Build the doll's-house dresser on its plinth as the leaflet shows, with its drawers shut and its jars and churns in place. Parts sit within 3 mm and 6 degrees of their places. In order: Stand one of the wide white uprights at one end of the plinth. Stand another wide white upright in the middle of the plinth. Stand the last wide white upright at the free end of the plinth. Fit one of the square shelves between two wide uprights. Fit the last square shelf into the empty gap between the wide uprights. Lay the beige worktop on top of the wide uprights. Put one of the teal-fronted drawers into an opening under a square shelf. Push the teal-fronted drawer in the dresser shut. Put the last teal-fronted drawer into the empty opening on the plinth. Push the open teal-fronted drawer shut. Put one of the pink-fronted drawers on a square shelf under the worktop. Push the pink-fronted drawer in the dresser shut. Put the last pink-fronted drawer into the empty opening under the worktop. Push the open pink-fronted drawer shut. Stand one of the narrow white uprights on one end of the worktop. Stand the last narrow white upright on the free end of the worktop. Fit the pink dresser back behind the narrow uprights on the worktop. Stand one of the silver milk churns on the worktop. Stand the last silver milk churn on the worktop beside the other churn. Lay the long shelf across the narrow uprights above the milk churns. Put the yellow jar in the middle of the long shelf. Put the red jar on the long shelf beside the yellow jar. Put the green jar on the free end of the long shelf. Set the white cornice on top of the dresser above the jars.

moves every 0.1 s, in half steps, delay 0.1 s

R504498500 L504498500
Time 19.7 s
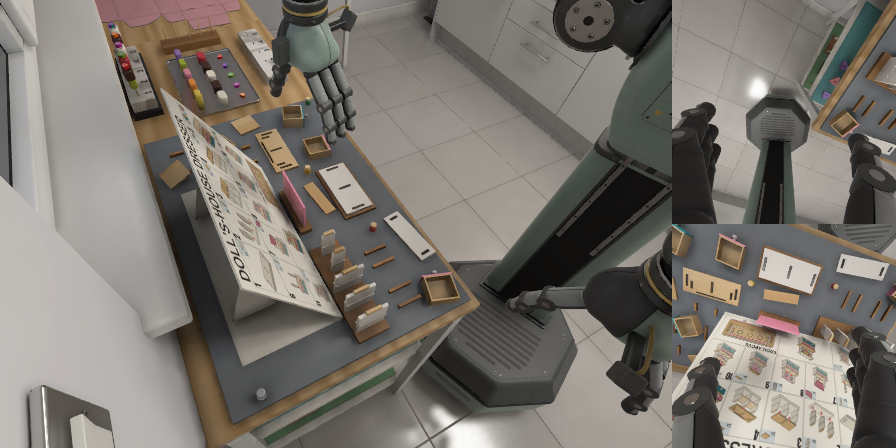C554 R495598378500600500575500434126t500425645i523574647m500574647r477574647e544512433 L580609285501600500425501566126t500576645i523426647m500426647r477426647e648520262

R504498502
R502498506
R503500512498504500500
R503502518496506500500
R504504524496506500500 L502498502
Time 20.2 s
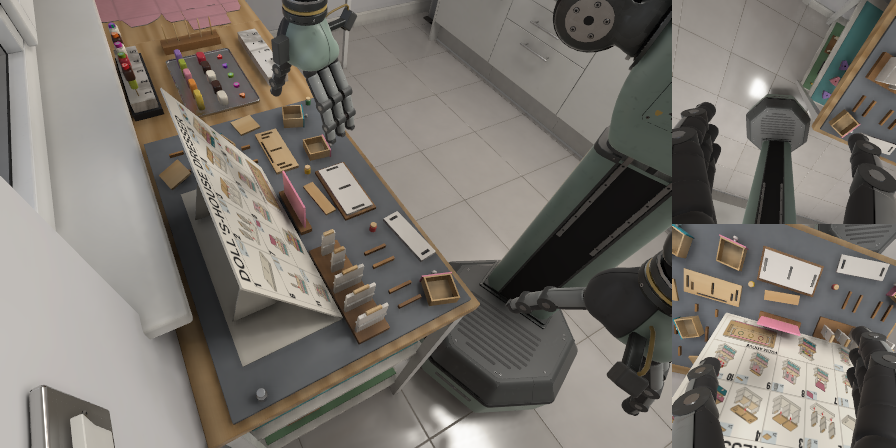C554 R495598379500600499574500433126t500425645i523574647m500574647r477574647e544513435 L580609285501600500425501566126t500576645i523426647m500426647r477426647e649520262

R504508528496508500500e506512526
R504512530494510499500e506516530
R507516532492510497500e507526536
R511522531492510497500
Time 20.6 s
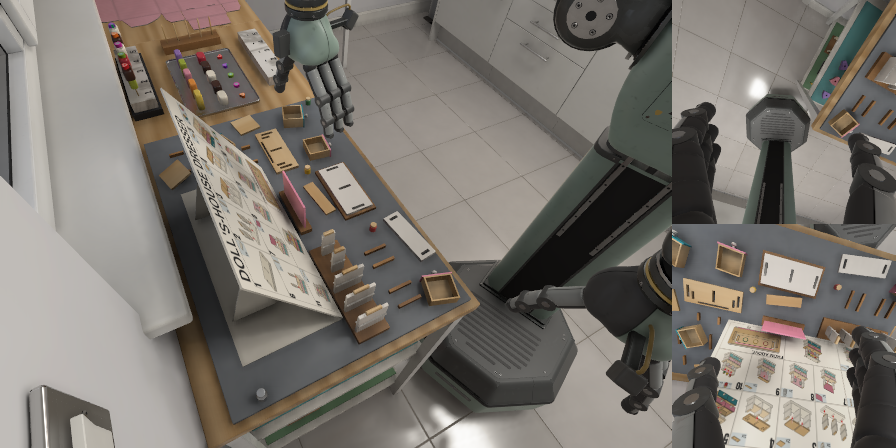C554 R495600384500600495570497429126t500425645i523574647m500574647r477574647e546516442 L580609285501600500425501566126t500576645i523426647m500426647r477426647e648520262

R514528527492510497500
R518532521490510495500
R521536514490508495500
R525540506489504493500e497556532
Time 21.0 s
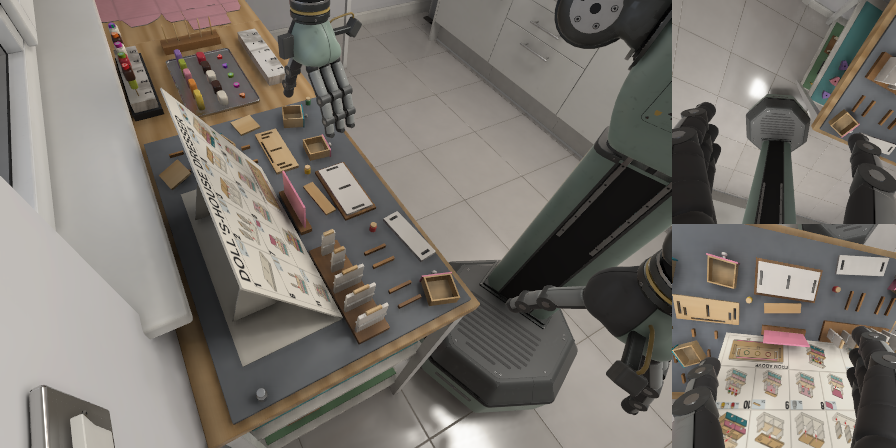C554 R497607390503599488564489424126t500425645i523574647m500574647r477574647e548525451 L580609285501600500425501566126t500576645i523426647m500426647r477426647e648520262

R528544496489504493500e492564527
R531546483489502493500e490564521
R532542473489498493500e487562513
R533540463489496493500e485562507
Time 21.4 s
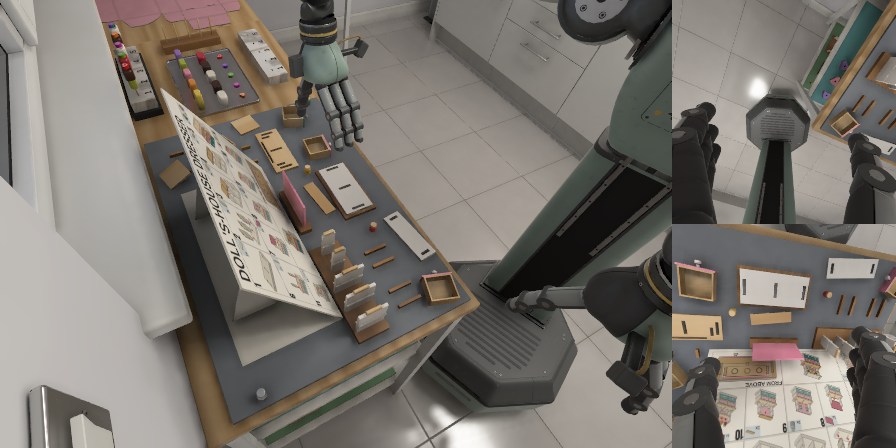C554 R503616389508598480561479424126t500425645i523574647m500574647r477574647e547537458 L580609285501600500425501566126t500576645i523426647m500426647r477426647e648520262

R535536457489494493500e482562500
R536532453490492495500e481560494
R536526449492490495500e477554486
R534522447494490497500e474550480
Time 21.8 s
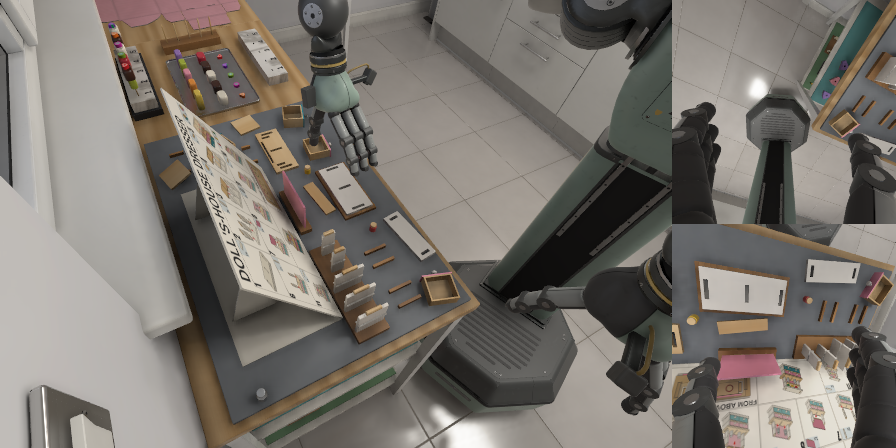C554 R510625380514595472563470429126t500425645i523574647m500574647r477574647e544549458 L580609285501600500425501566126t500576645i523426647m500426647r477426647e648520262

R532516447494490499500e476542478
R530512449494488499500
R528508453494488499500
R525506460496490500500
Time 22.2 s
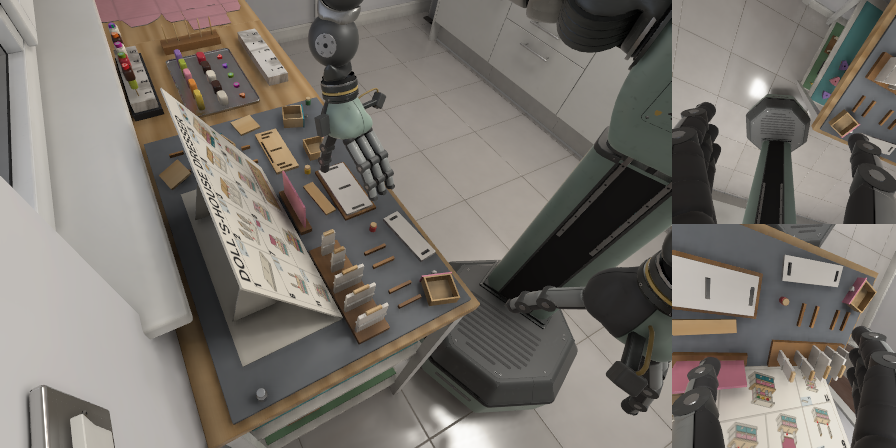C554 R516629368518593469568466435126t500425645i523574647m500574647r477574647e540558454 L580609285501600500425501566126t500576645i523426647m500426647r477426647e648520262

R521502466498492502500
R518500472498492502500
R516498477498494500500
R511498485498496500500
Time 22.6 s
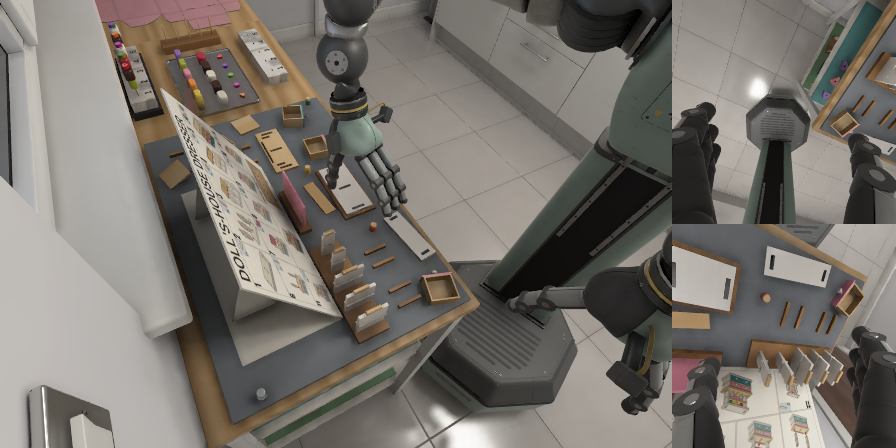C554 R520630361520593469573465441126t500425645i523574647m500574647r477574647e536562450 L580609285501600500425501566126t500576645i523426647m500426647r477426647e648520262

R507498491e495502492
Re498498496
hold
hold
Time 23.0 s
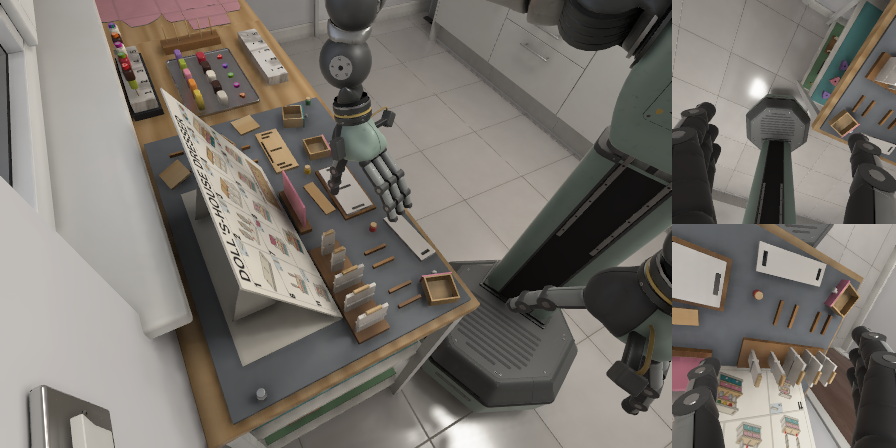C554 R521630358520593468574464443126t500425645i523574647m500574647r477574647e535562448 L580609285501600500425501566126t500576645i523426647m500426647r477426647e648519262

hold
hold
hold
R506496499
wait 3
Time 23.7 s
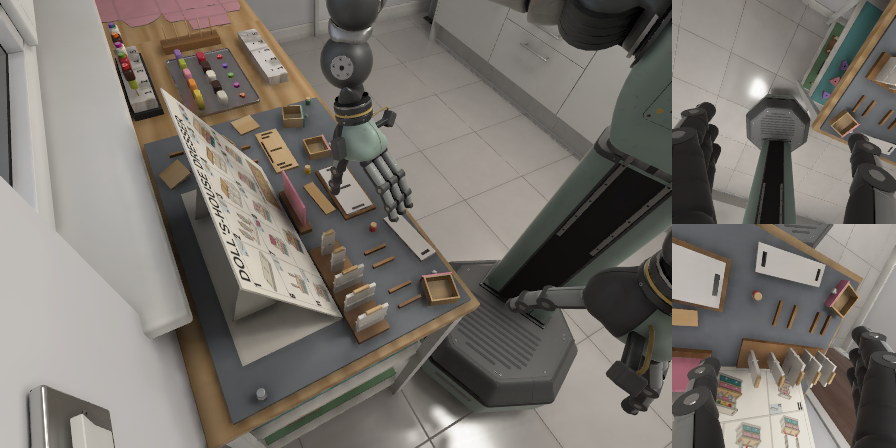C554 R522630358520593468574464443126t500425645i523574647m500574647r477574647e535562449 L580609285501600500425501566126t500576645i523426647m500426647r477426647e648519262

R504498502500498500500
R506498498
R507498491498496500500
R513498485498494500500
R516498481498492500500
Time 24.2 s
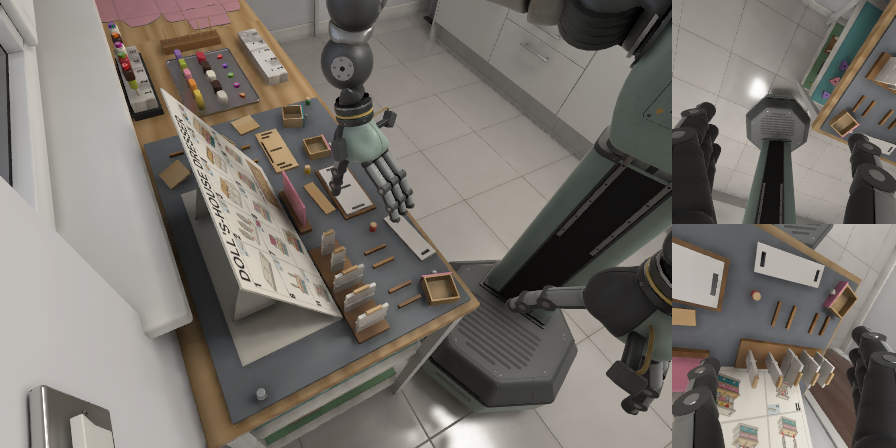C554 R522630358521592468575464444126t500425645i523574647m500574647r477574647e535563448 L580609285501600500425501566126t500576645i523426647m500426647r477426647e648519262

R522498474496488498500
R525498468494484499500e486508479
R529498463494482499500e484504473
R533494459494480501500e481504467
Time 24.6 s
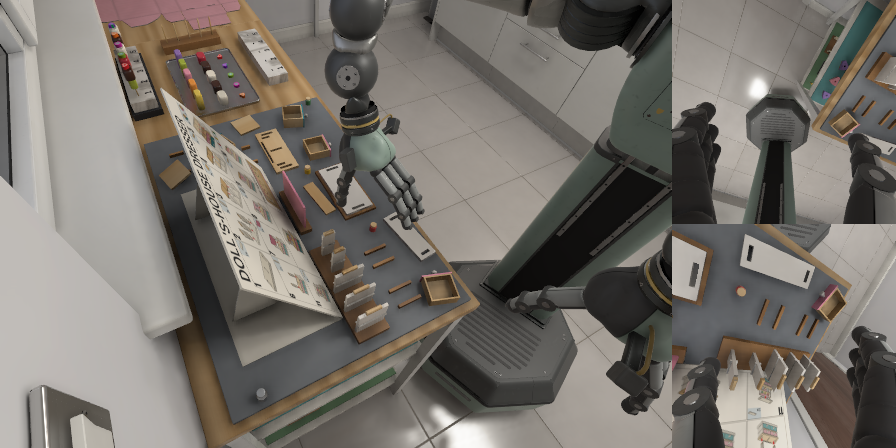C554 R526630352525591467579462452126t500425645i523574647m500574647r477574647e533565444 L580609285501600500425501566126t500576645i523426647m500426647r477426647e648519262

R535494457494478501500e481504463
R538492455494476501500e481502459
R540488452494474502500e478498454
R540486454494472504500e478492452
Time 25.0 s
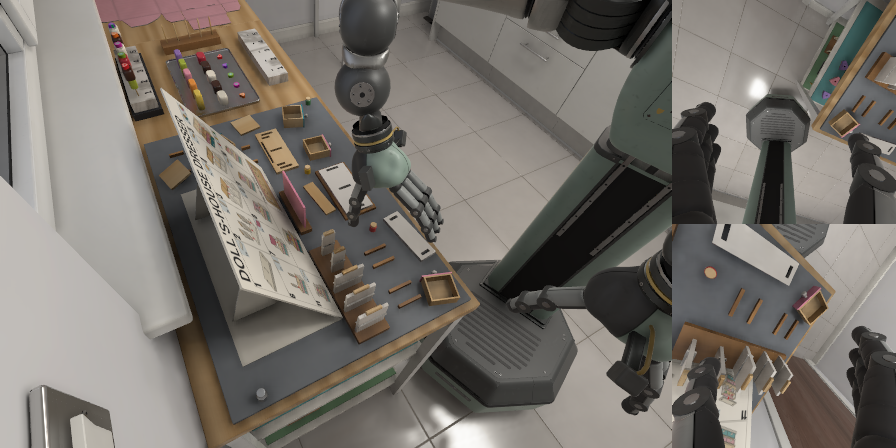C554 R533629343530590468586460467126t500425645i523574647m500574647r477574647e529565437 L580609285501600500425501566126t500576645i523426647m500426647r477426647e648519262

R539486459494470504500e478484452
R537484461497470506500e480478448
R535482465499470510500e479472446
R532482471501470512500e483464445
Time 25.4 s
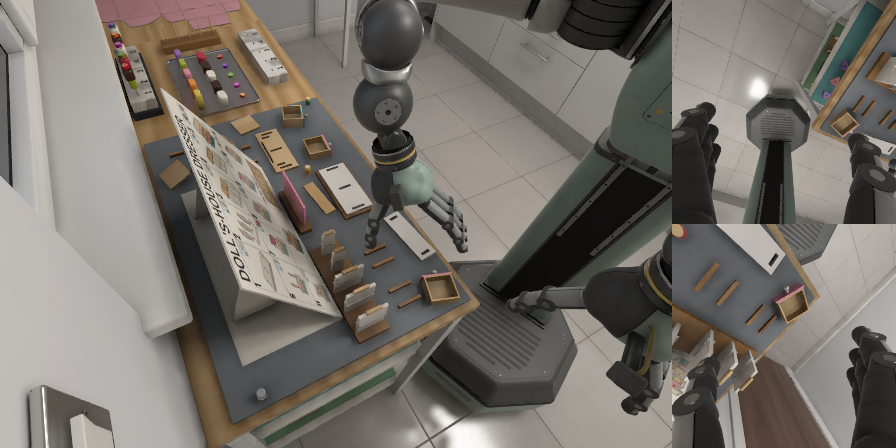C554 R541626333533590472592462488126t500425645i523574647m500574647r477574647e525562426 L580609285501600500425501566126t500576645i523426647m500426647r477426647e648519262

R526482478501470512500e490456449
R521482482503470514500e492446451
R513482489503472516500e498444454
R506480496505476518500e502440458
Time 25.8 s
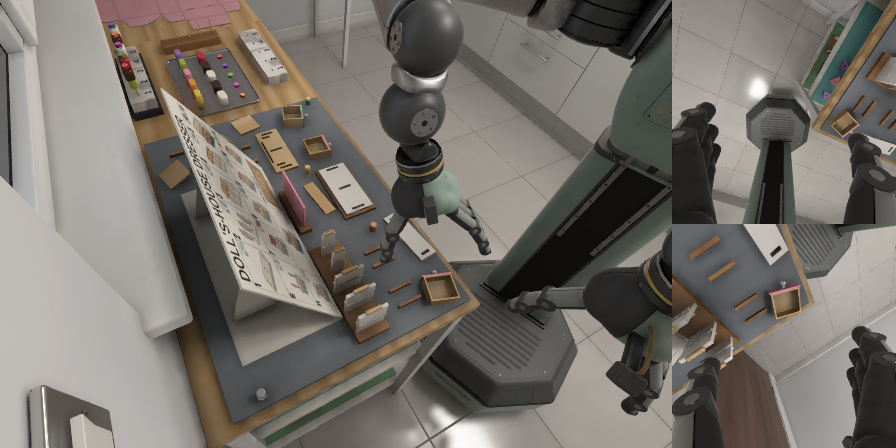C554 R547623328530593480595471510126t500425645i523574647m500574647r477574647e522553416 L580610285501600500425501566126t500576645i523426647m500426647r477426647e648519262

R500480500505478518500e507436463
R494478502507480517500e509438467
R491478507507482517500e512442473
R487478509507486517500e514444477
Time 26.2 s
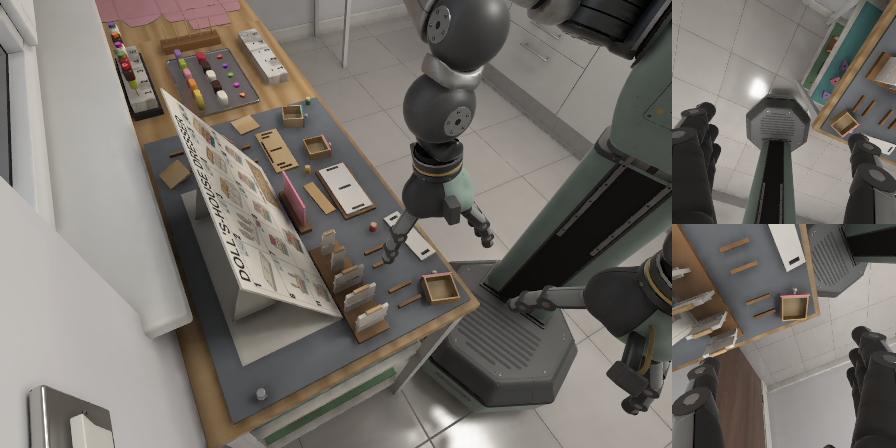C554 R546619328520597489595483525126t500425645i523574647m500574647r477574647e523539408 L580609285501600500425501566126t500576645i523426647m500426647r477426647e648519262

R483478511507488515500e516446481
R483480513507490515500e519450484
R483480513507492513500e519454486
R485482511505494512500e517460489
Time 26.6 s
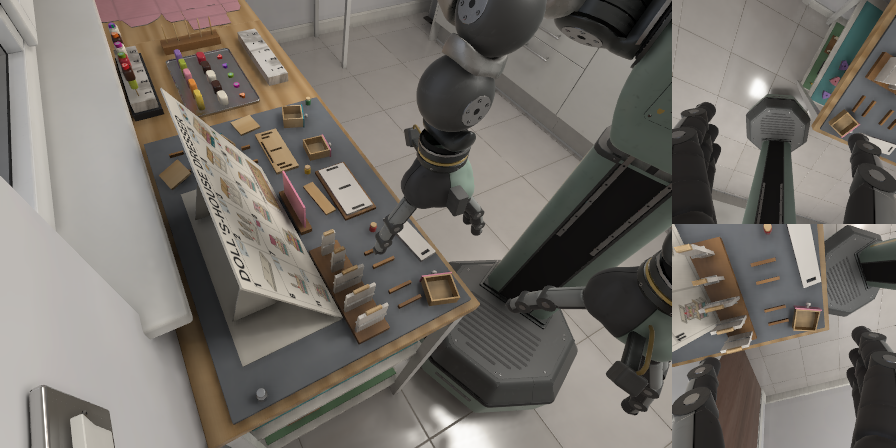C554 R542615330509599495594493534126t500425645i523574647m500574647r477574647e527527405 L580609285501600500425501566126t500576645i523426647m500426647r477426647e648519262

R485484511505496510500e515468491
R489486511505496510500e511476491
R493488507e507484493
Re505490494
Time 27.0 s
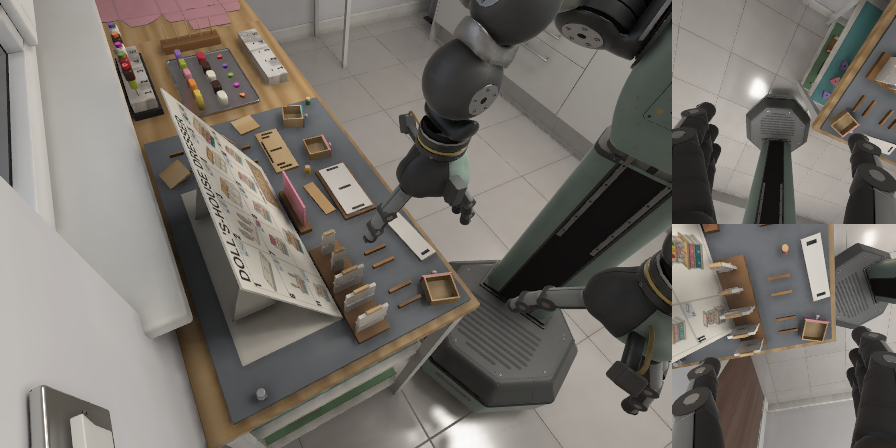C554 R538612333502600499593498537126t500425645i523574647m500574647r477574647e530520404 L580609285501600500425501566126t500576645i523426647m500426647r477426647e648519262

R500496502500500502500
R502498502
hold
hold
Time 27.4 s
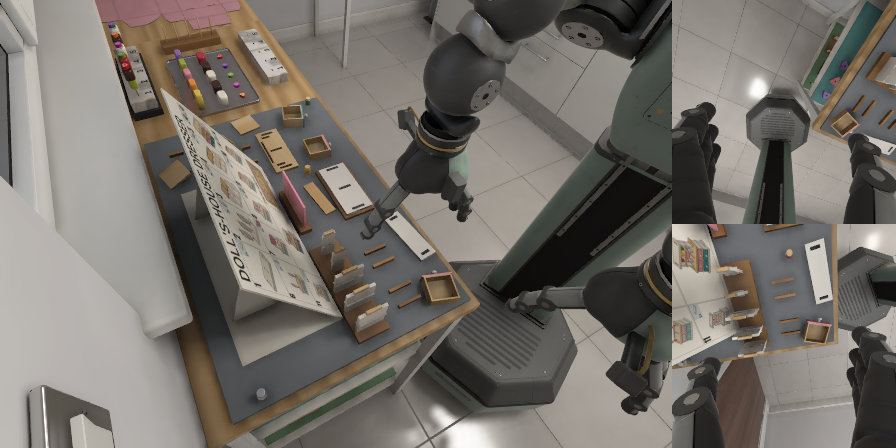C554 R537611333500600500593500538126t500425645i523574647m500574647r477574647e531519404 L580609285501600500425501566126t500576645i523426647m500426647r477426647e648519262

B500498499
B500492495
B499483489
B498472482
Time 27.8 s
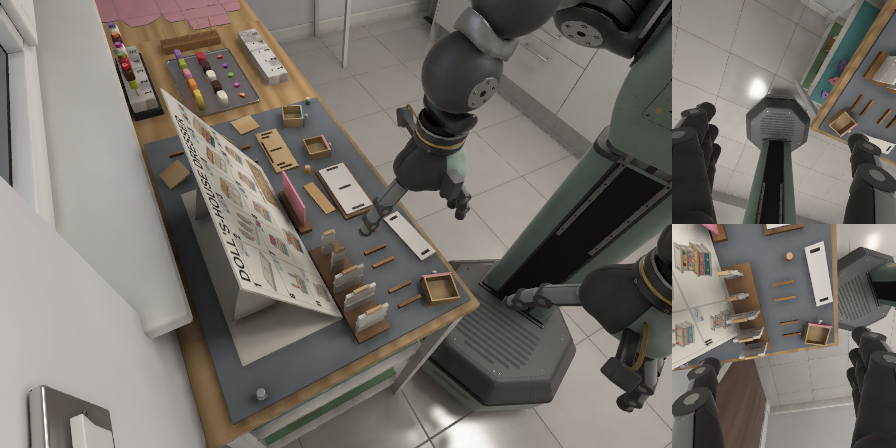C554 R536611335500600500593500537126t500425645i523574647m500574647r477574647e530519406 L579609287501600500426500567126t500576645i523426647m500426647r477426647e647519263

B497463476
B496455471
B496449467
B496444464
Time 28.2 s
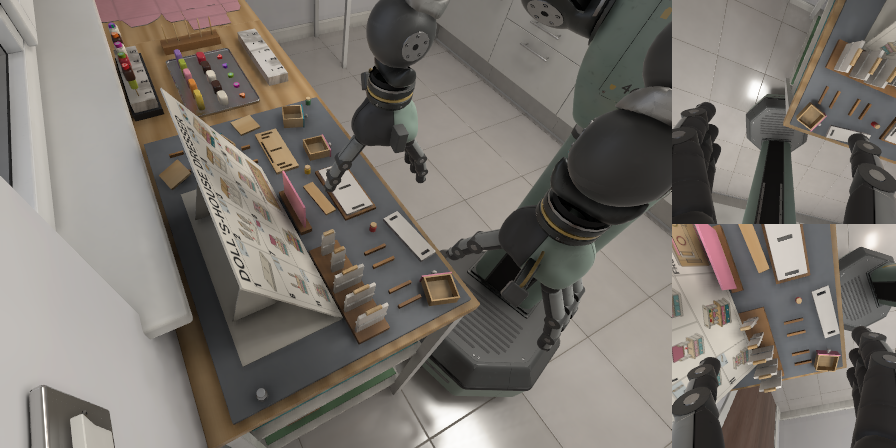C554 R521611358500600500596500529126t500425645i523574647m500574647r477574647e523519426 L560609307501600500431501572126t500576645i523426647m500426647r477426647e629519275

B495441461
B494438459
B494437459
B494437459
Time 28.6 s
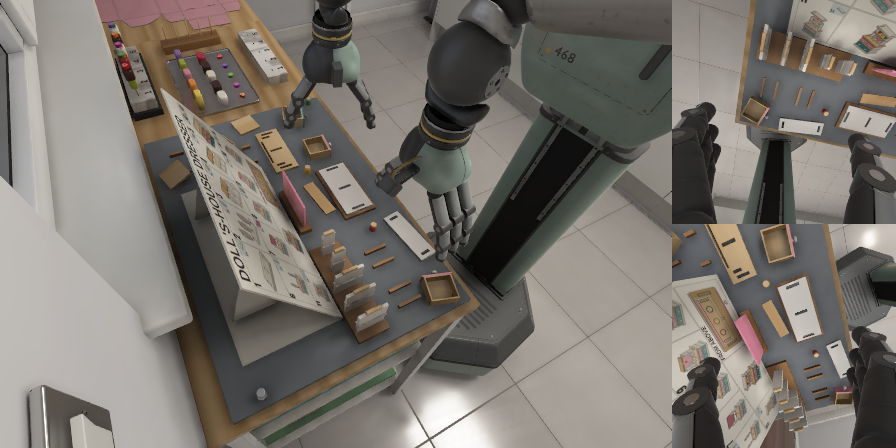C554 R503611394500600500598500518126t500425645i523574647m500574647r477574647e512519460 L535609339501600500440501580126t500576645i523426647m500426647r477426647e600519298

B495442462
B495446464
B496450467
B497458473
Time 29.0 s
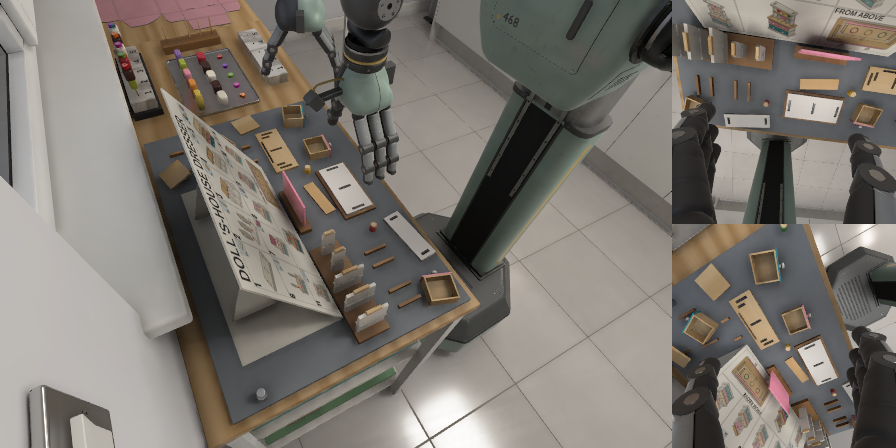C554 R489611432500600500600500507126t500425645i523574647m500574647r477574647e506519497 L515609373501600499449501586126t500576645i523426647m500426647r477426647e574519326

B498465477
B498475483
B499484489
hold
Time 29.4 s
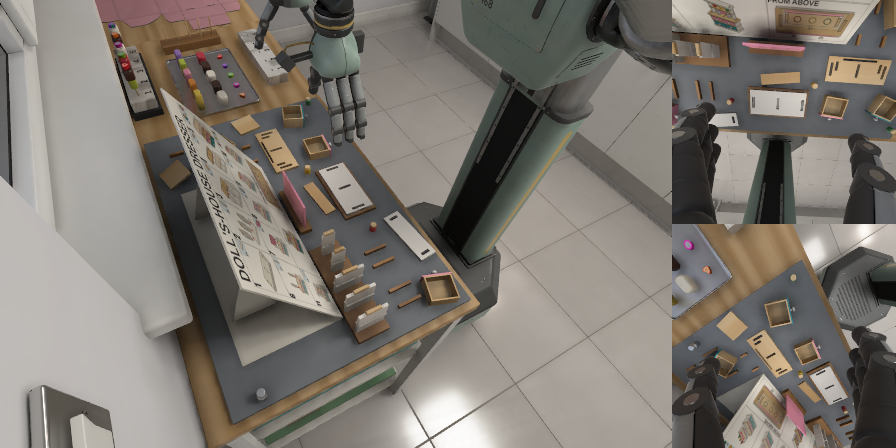C554 R483611453501600499600499500126t500425645i523574647m500574647r477574647e504519519 L505609392501600499455501589126t500576645i523426647m500426647r477426647e560519343

hold
hold
hold
hold
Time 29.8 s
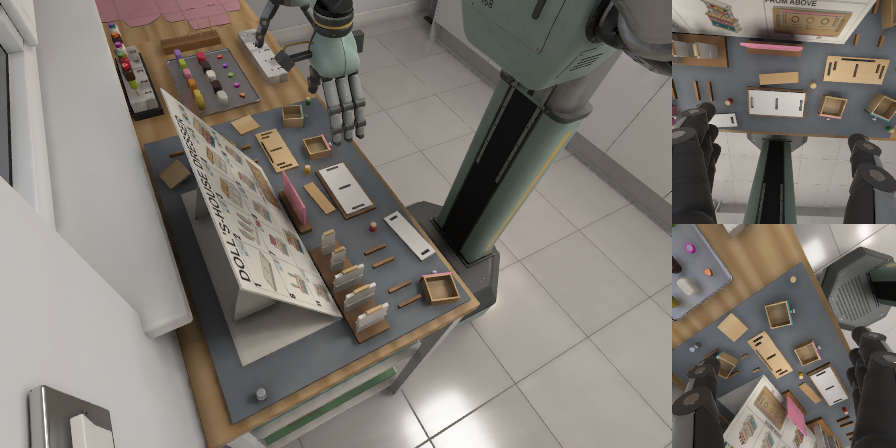C554 R483611452500600500600500500126t500425645i523574647m500574647r477574647e504519521 L505609391501600500455501589126t500576645i523426647m500426647r477426647e559519345

hold
R503498501
hold
hold
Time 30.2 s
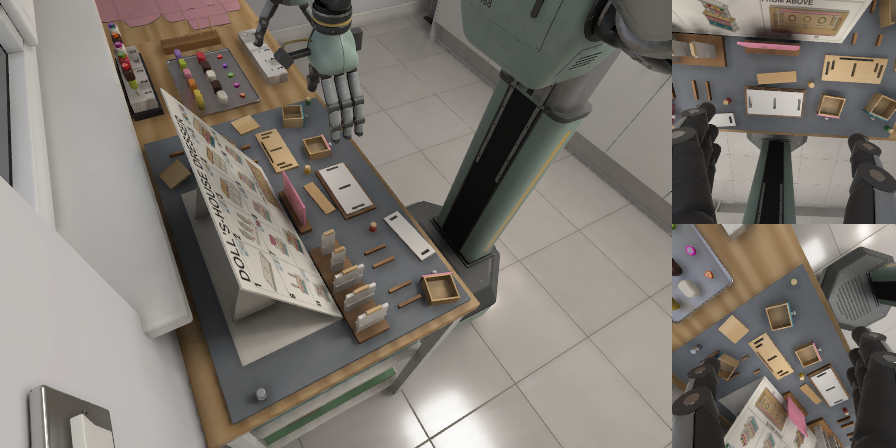C554 R483611454500600500600500500126t500425645i523574647m500574647r477574647e504519521 L505609393501600499455501589126t500576645i523426647m500426647r477426647e559519345

hold
E502500
E517499
E545497
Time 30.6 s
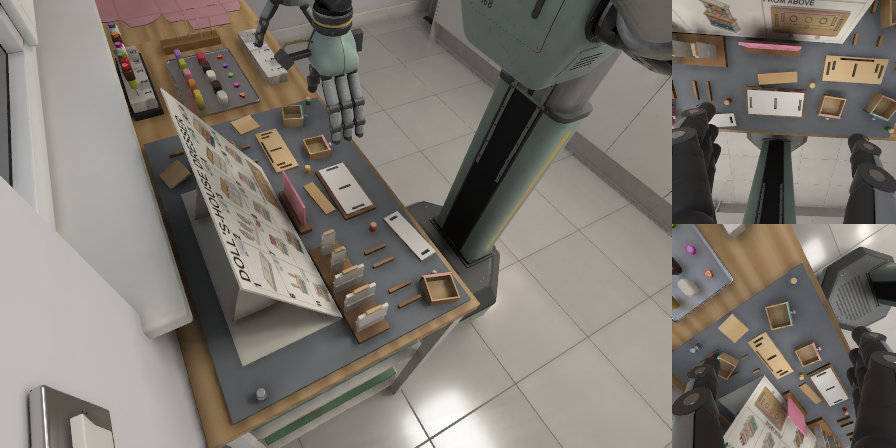C554 R483611453500600500600500500126t500425645i523574647m500574647r477574647e504519521 L505609392501600499455501589126t500576645i523426647m500426647r477426647e559519345

E579495
E610493
E629491
E635491
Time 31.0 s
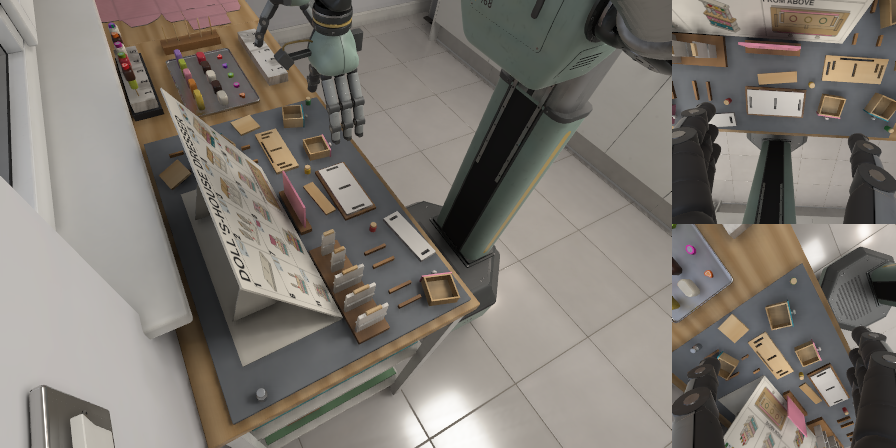C554 R483611453500600500600500500126t500425645i523574647m500574647r477574647e504519521 L505609392501600499455501589126t500576645i523426647m500426647r477426647e559519345

E624492
E599494
E563496
hold
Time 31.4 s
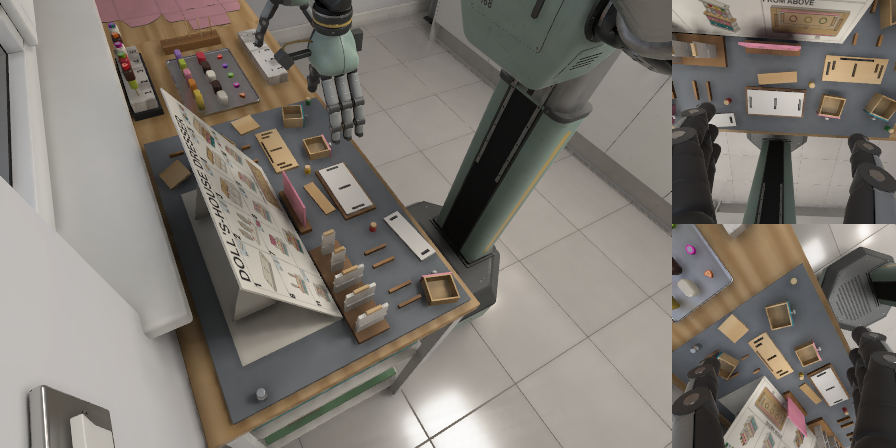C554 R483611453500600500600500500126t500425645i523574647m500574647r477574647e504519521 L505609393501600499455501589126t500576645i523426647m500426647r477426647e559519345

hold
hold
hold
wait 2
R504504496500486500500 L517500479500486500500e512494486
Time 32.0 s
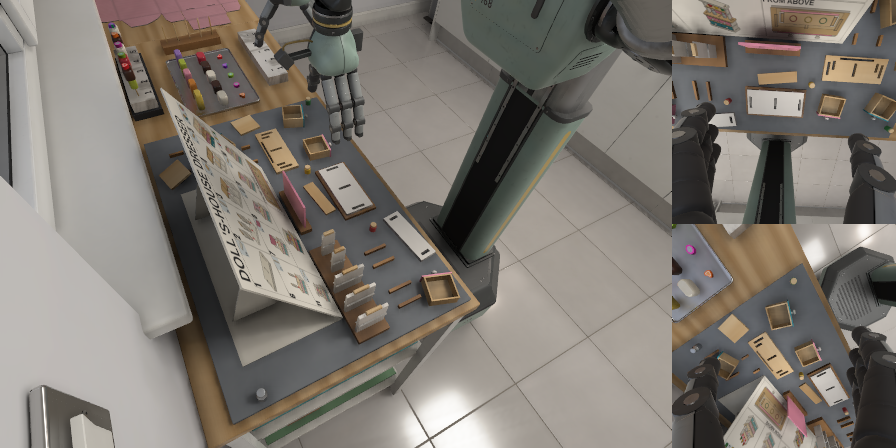C554 R483611453500600500600500500126t500425645i523574647m500574647r477574647e504519521 L505609393501600499455501589126t500576645i523426647m500426647r477426647e559519345

R507512490500470500500 L532504458500468500500e529484468
R511520483500454500500 L548506430500450500500e550478449
R512522481500444500500 L561510414500438500500e559492431
R510520485500450500500 L568510404500430500500e566508417
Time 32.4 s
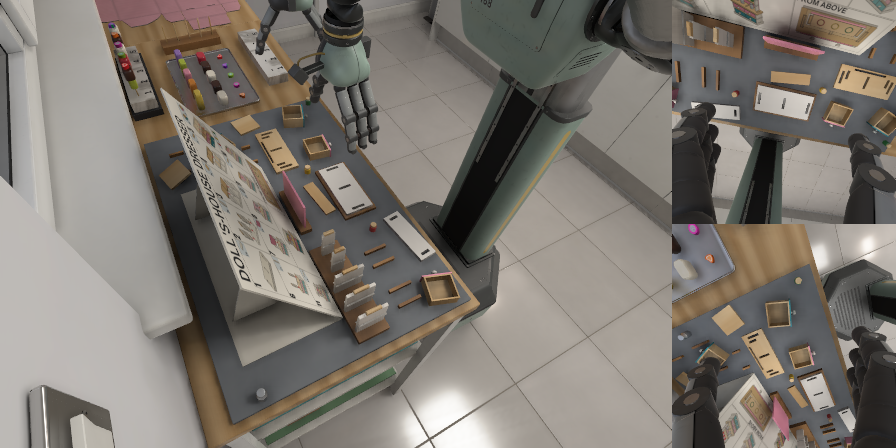C554 R484614452501600500598499520126t500425645i523574647m500574647r477574647e503519519 L510610384501600499437501578126t500576645i523426647m500426647r477426647e565516339

R506514487500466500500 L568510404500428500500e568518417
R504508496499482502500 L565510405500428500500e574512427
R503502499 L567510406500430500500e580502442
L567510406498430499500e583508445
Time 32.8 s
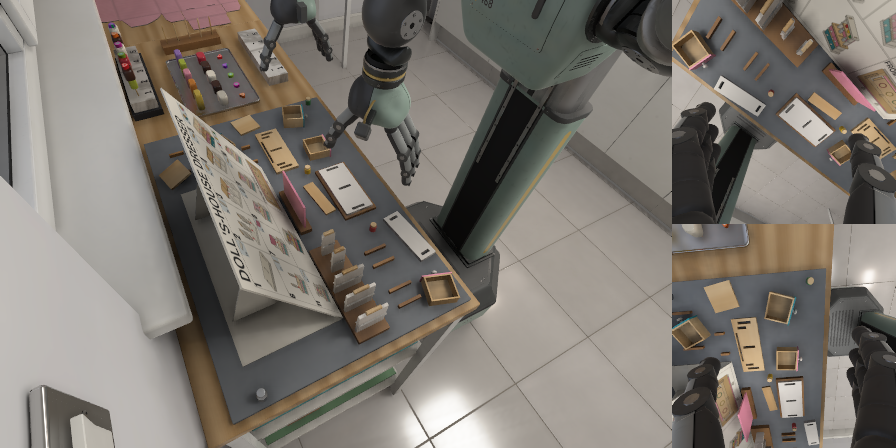C554 R485618449500600500589500546126t500425645i523574647m500574647r477574647e502519516 L525613363501600500406500534126t500576645i523426647m500426647r477426647e581518321

L568510404498428499500e583522445
L567510406500430500500e586528449
L562510410500432500500
L551508429498446499500
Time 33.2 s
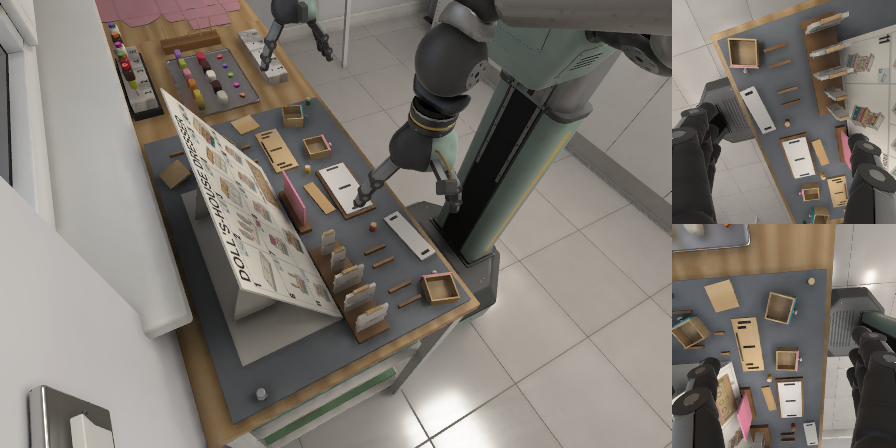C554 R485618449500600500589500546126t500425645i523574647m500574647r477574647e502519516 L539615343500600500402500482126t500576645i523426647m500426647r477426647e601522309

L535504452498464499500
L518502478498482499500
hold
R501498503
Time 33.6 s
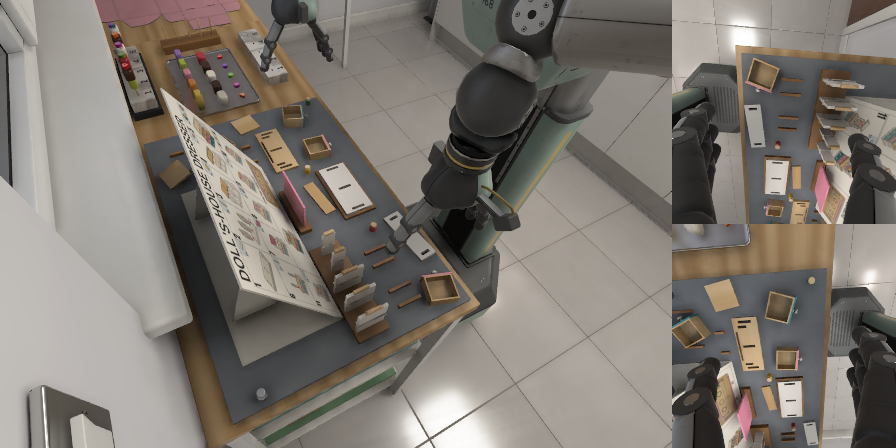C554 R485618449500600500589500546126t500425645i523574647m500574647r477574647e502519516 L547617332500600500411500454126t500576645i523426647m500426647r477426647e612527304

hold
L502498501500500500500
hold
L504496502
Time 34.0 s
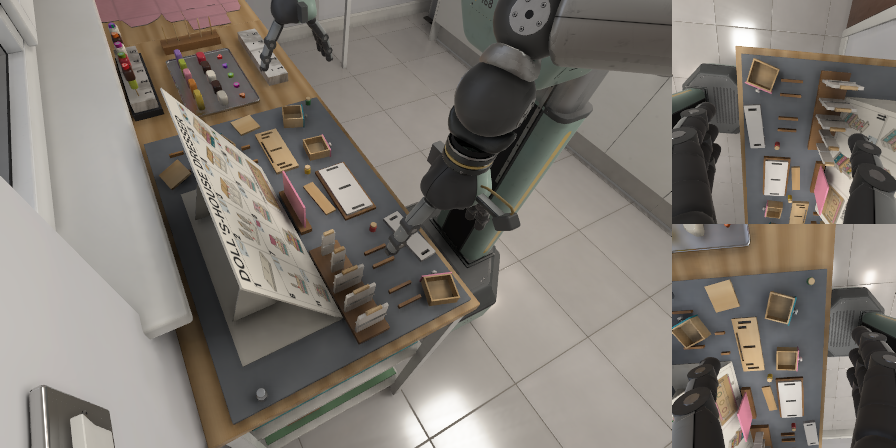C554 R485618449500600500589500546126t500425645i523574647m500574647r477574647e502519516 L547617332501600500411500453126t500576645i523426647m500426647r477426647e612527304

R503500504
hold
hold
L502498501
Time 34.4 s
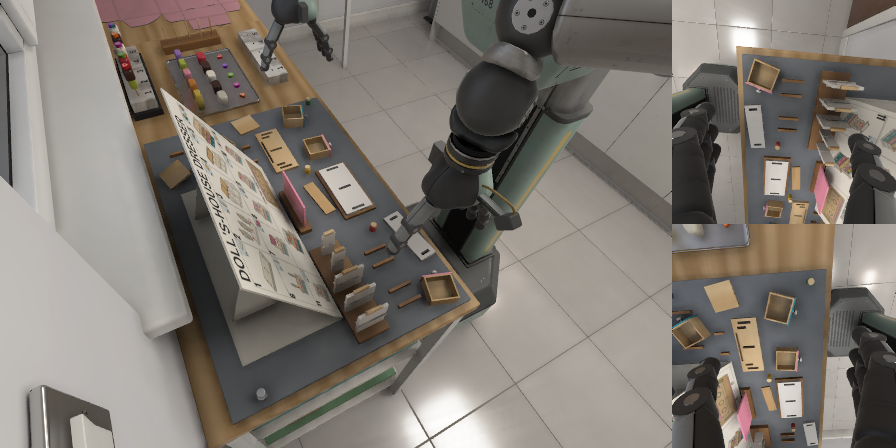C554 R485618449500600500589500546126t500425645i523574647m500574647r477574647e502519517 L547617332501600500412500453126t500576645i523426647m500426647r477426647e612527304

hold
Li500498499r500498499
R502498501 Li500491496r500491496
Li500483491r500483491
Li500481489r500481489
Li500480487r500480487
Li500485490r500485490
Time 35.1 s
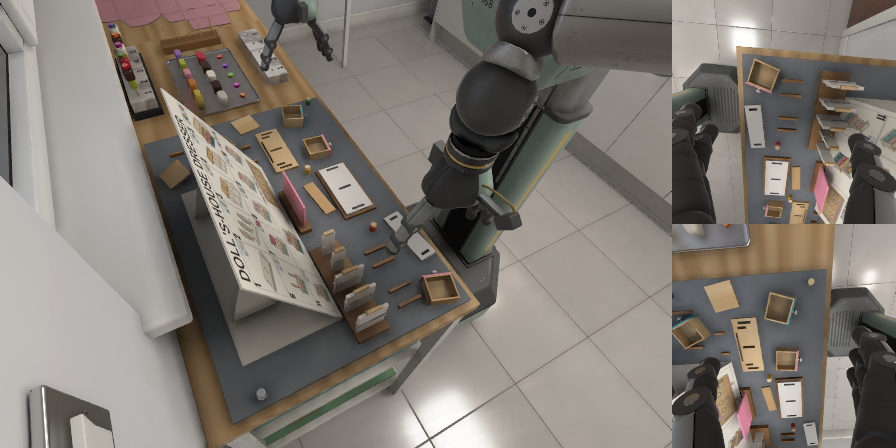C554 R485618449500600500589500546126t500425645i523574647m500574647r477574647e502519517 L547617332501600500412500453126t500576645i523412640m500426647r477412640e612527304

Lr500492494
Lr500497497
Li500499499r500499499
L502500501500502500500t500496500m500504500
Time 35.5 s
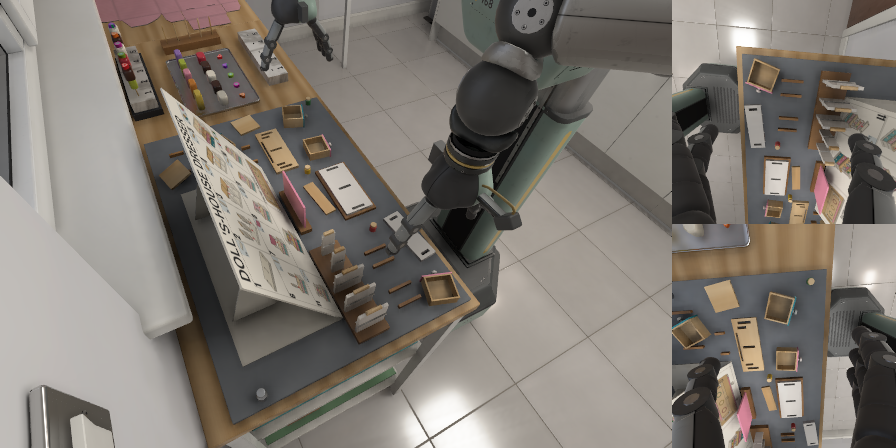C554 R485618449500600500589500546126t500425645i523574647m500574647r477574647e502519517 L547617332501600500412500453126t500576645i523399631m500426647r477400631e612527304

L499502497500506500500t500493500m500507500
L497502496500510500500t500490500m500510500
L496504496500512500500t500489500m500510500
L495504493500516500500t500490500m500511500
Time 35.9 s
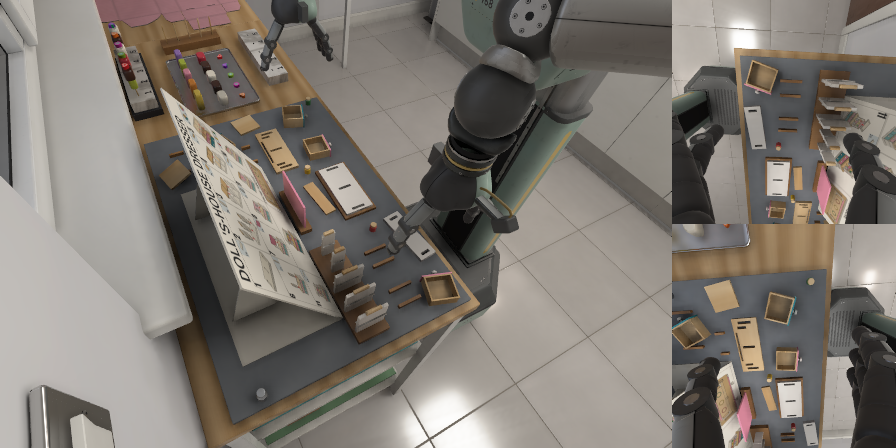C554 R485618449500600500589500546126t500425645i523574647m500574647r477574647e502519517 L546617331501600500410501457119t500569645i523399631m500433647r477399631e612527304

L494506490500520500500t500492500m500511500
L492508489499522502500t500494500m500511500
L491510487499526502500t500495500m500511500
L489510486500528500500t500494499m500511500e487496505
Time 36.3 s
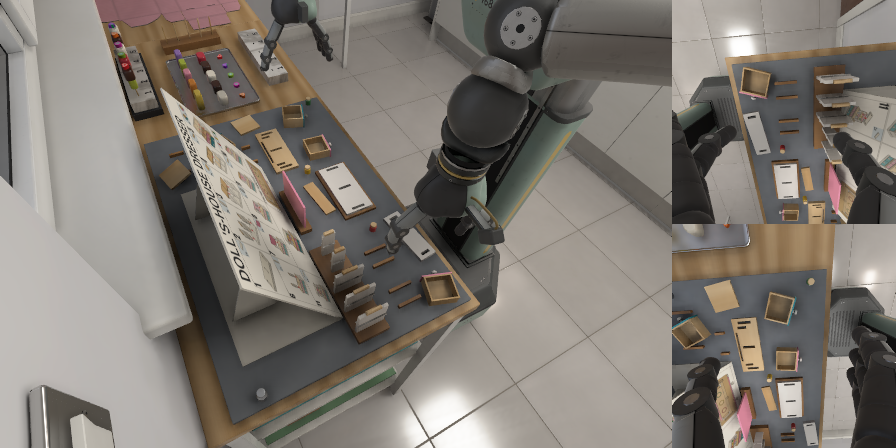C554 R485618449500600500589500546126t500425645i523574647m500574647r477574647e502519517 L544619329500600500404500471096t500559646i523399631m500446647r477399631e610528304

L488510488500530500500t500493499m500511500
L488508488500530500500t500492499m500511500
L488510488500530500500t500491500m500512500
L487510485500530500500t500491500m500512500
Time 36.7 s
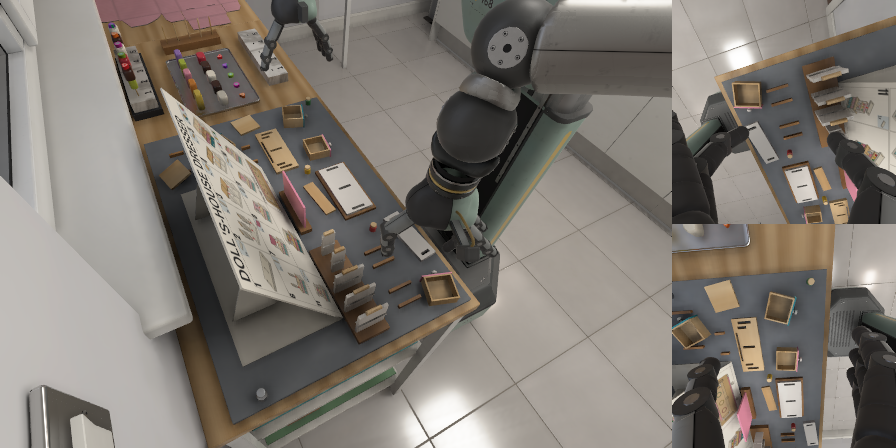C554 R485618449500600500589500546126t500425645i523574647m500574647r477574647e502519517 L542621326501600500400501492077t500553645i523399631m500458647r477399631e608527304

L490510484500530500500t500491500m500512500
L489510486499528502500t500491500m500512500
L489510486499530502500t500491500m500512500
L489510486500530500500t500490500m500512500
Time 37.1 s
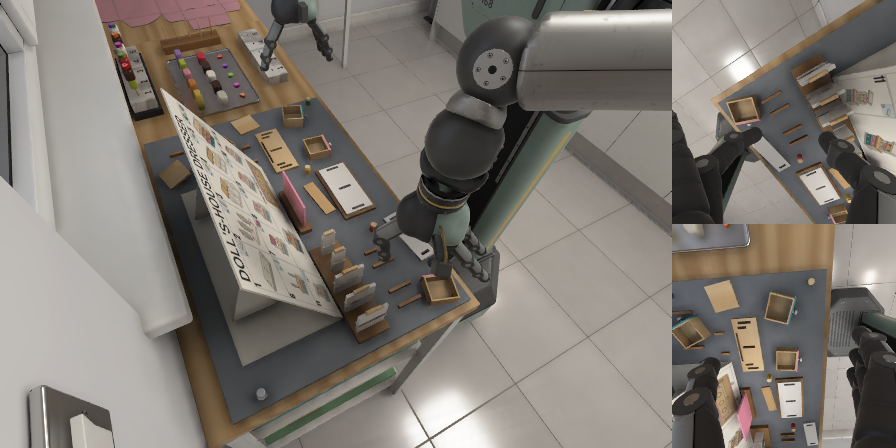C554 R485618449500600500589500546126t500425645i523574647m500574647r477574647e502519517 L539624322501600500401501515054t500543645i523399631m500472647r477399631e606528304

L488512488500530500500t500489500m500506500
L487510487497528501500t500488500m500505500
L487510485497528501500t500488500
L489510486500530500500t500488500
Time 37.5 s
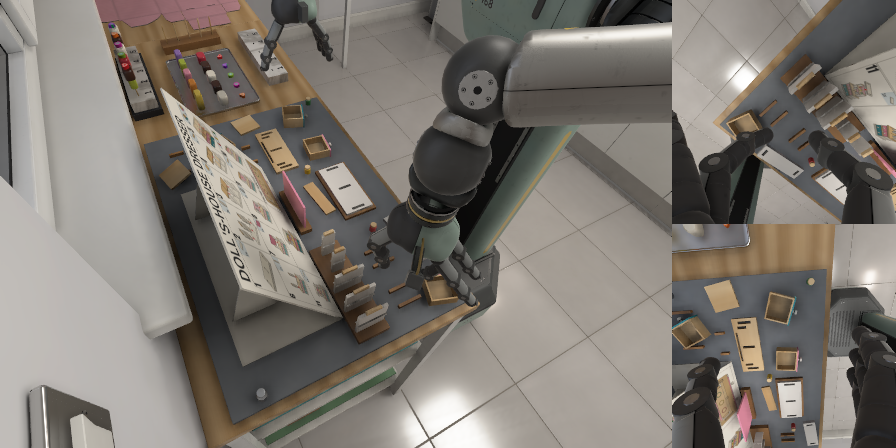C554 R485618449500600500589500546126t500425645i523574647m500574647r477574647e502519517 L536627319501600500407501537033t500533645i523399631m500482647r477399631e604529305

L489510486500530500500t500493499m500502499
L489510486500530500500t500493497i500500499m500512495r500499499e486516497
L489510486500530500500t500498500i500498498m500501500r500498498
L489510486500530500500t500496501i500498498m500498501
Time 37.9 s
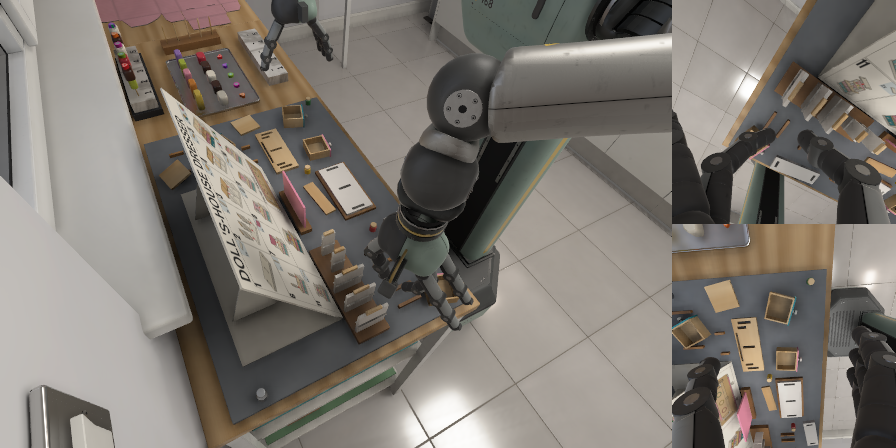C554 R485618449500600500589500546126t500425645i523574647m500574647r477574647e502519517 L533629316501600500418501557019t500522644i523399631m500486646r477399631e601530305

L487510485499530502500t500498501
L489510486499528502500t500499500m500499500
L490510488500528500500t500498500i500496496m500499500r500497497e487514500
L490508488500526500500e485520499
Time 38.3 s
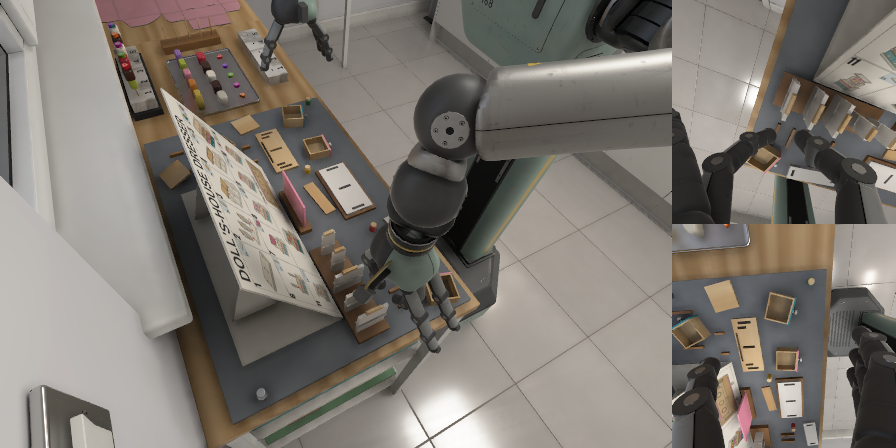C554 R485618449500600500589500546126t500425645i523574647m500574647r477574647e502519517 L530632312500600500433500574017t500520645i523400632m500485647r477400631e599532305

L490508488500524500500
L494508490500520500500i500497498r500496497
L495508493499516502500
L496510494499512502500i500497497r500497497
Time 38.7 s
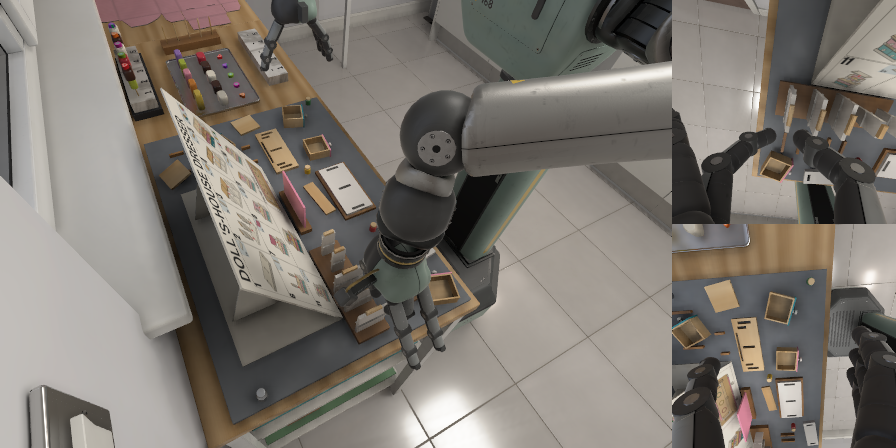C554 R485618449500600500589500546126t500425645i523574647m500574647r477574647e502519517 L528634309501600500447500585016t500518645i523400631m500484646r477400631e596534305

L499512497500508500500i500499499r500499499
L500512500e490518497
L500510500e494524495
Le497516496
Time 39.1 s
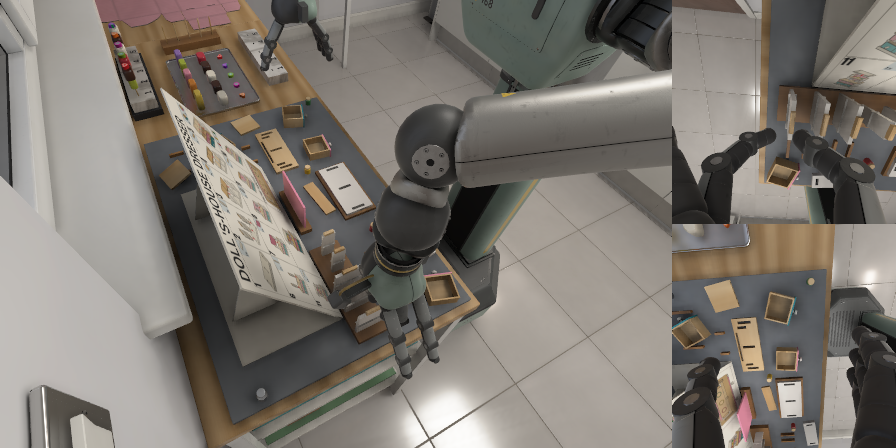C554 R485618449500600500589500546126t500425645i523574647m500574647r477574647e502519517 L527637308501600500453500588016t500518645i523397629m500484646r477397629e595536305

L504500502
hold
hold
hold
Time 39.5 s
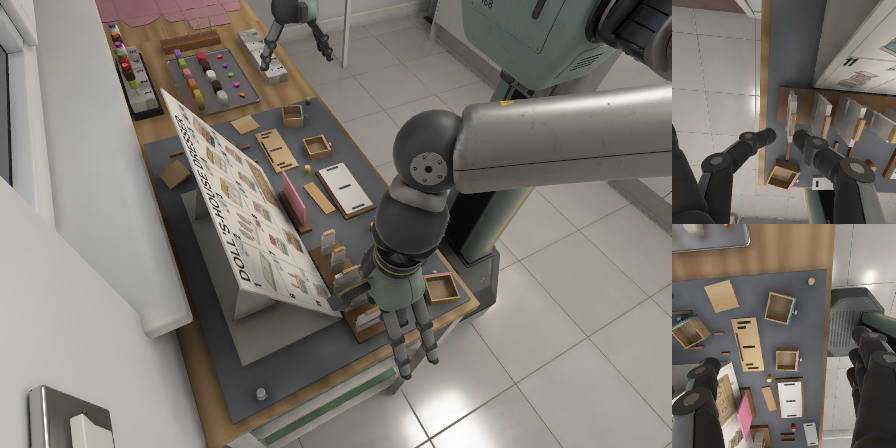C554 R485618449500600500589500546126t500425645i523574647m500574647r477574647e502519517 L527638308500600500453500588016t500518645i523398629m500484646r477397629e596538304

L498512508500502500500
L497524514
L498530513
L500530509
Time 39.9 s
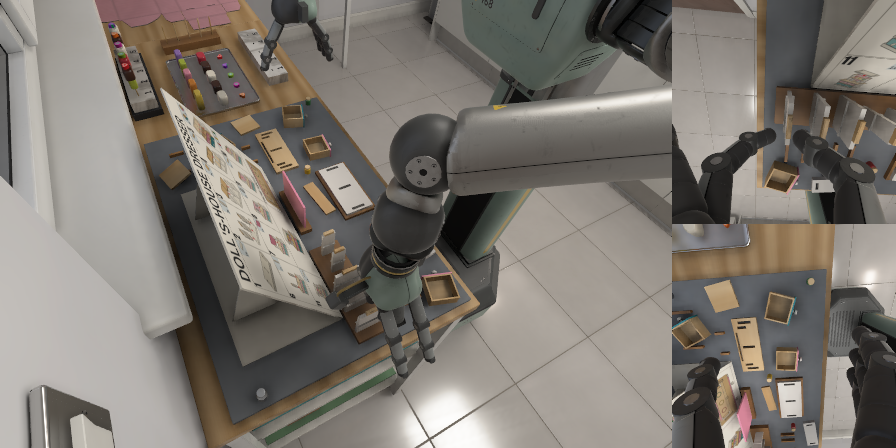C554 R485618449500600500589500546126t500425645i523574647m500574647r477574647e502519517 L526640310501600500454500589016t500518645i523398629m500484646r477397629e594539304

L502526505
L502518501
L502508501
hold
